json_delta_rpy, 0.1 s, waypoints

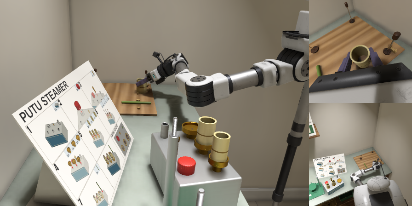R 840 -253 60, 80 -19 -57, -23 -97 0, 49. Camera 585 1030 473, 13 -92 -37, -99 -16 6

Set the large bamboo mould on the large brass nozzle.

{"arm": {"position": {"x": -0.9, "y": 11.9, "z": 36.4}, "rotation": {"roll": 0.0, "pitch": 0.1, "yaw": 0.9}, "grip": 0.40}}
